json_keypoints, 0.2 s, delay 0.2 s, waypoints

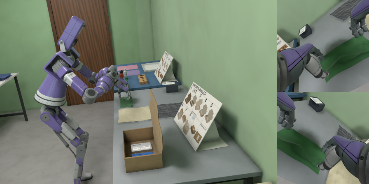R 501 -88 69, -12 0 -99, 99 -2 -12, 42, tips 15 18 124, 21 76 126, 4 75 125, -13 75 122. L 503 82 70, -12 0 -99, -99 2 12, 43, tips 15 -17 124, 21 -74 125, 4 -75 125, -12 -76 122. Base. Camera 483 -2033 779, 7 94 -33, 99 -10 -9
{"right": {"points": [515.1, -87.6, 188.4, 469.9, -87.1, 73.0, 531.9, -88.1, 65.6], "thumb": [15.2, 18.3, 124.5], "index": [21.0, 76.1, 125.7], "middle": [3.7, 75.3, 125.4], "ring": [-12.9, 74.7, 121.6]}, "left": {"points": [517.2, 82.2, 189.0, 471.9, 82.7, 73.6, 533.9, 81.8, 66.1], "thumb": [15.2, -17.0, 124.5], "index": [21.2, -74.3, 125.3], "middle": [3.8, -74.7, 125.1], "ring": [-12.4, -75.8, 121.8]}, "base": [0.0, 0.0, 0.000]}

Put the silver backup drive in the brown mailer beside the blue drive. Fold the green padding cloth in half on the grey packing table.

{"right": {"points": [533.3, -88.1, 187.3, 492.6, -87.8, 71.4, 544.3, -88.6, 65.0], "thumb": [15.2, 22.3, 124.4], "index": [21.0, 70.1, 125.7], "middle": [3.7, 70.3, 125.4], "ring": [-12.9, 69.7, 121.6]}, "left": {"points": [534.2, 81.9, 186.9, 494.6, 82.6, 70.8, 544.4, 81.8, 64.7], "thumb": [15.1, -24.5, 124.5], "index": [21.2, -69.3, 125.3], "middle": [3.8, -69.7, 125.1], "ring": [-12.4, -70.8, 121.8]}, "base": [-0.1, 0.1, 0.000]}
